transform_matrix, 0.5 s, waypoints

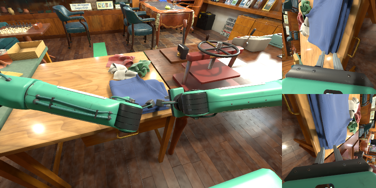R 517 -258 872, 73 0 -68, 68 0 73, 29. L 520 -45 873, 73 1 -68, -68 0 -73, 27. Base. Head -15 42. Camera 135 -23 1309, 72 -19 -67, -26 -97 0
right matrix: -0.003 0.683 0.730 0.517 1.000 0.003 0.001 -0.258 -0.002 0.730 -0.683 0.872; gripper: 0.029
left matrix: 0.012 -0.679 0.734 0.520 -1.000 -0.002 0.015 -0.045 -0.008 -0.734 -0.679 0.873; gripper: 0.027
base: 0.000 0.000 0.000
head: -0.261 0.731

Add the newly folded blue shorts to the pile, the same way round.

right matrix: -0.003 0.726 0.688 0.509 1.000 0.007 -0.003 -0.258 -0.007 0.688 -0.726 0.891
left matrix: 0.011 -0.716 0.698 0.513 -1.000 -0.003 0.013 -0.045 -0.007 -0.698 -0.716 0.890; gripper: 0.030
head: -0.260 0.734
